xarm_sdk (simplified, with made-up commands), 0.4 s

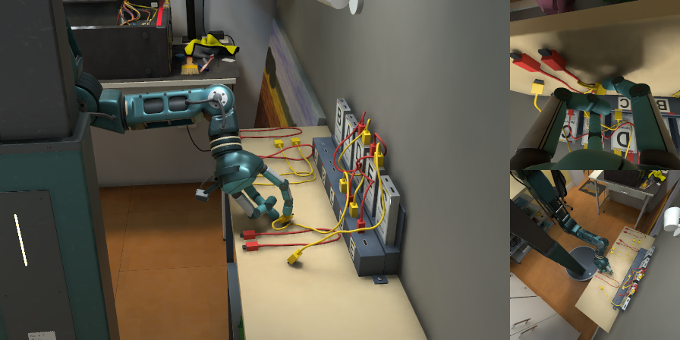R -26 -439 25, -18 -61 -77, 80 -55 25, 21, tips 0 15 119, 19 11 152, -17 10 152. Base. Camera -1047 -286 688, 87 -9 -48, -11 -99 0
arm.set_servo_cartesian([-26.2, -438.7, 24.9, 162.0, 36.0, 44.4])
arm.set_gripper_position(120)
arm.move_thumb(0.0, 15.0, 119.5)
arm.move_index(18.7, 10.8, 152.2)
arm.move_middle(-17.0, 9.8, 152.5)
base.move(0.0, 0.0, 0.0)

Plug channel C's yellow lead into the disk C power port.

arm.set_servo_cartesian([-29.4, -440.1, 20.0, 160.5, 23.6, 41.8])
arm.set_gripper_position(121)
arm.move_thumb(0.0, 15.2, 119.3)
arm.move_index(18.3, 10.9, 152.0)
arm.move_middle(-17.0, 9.7, 152.5)
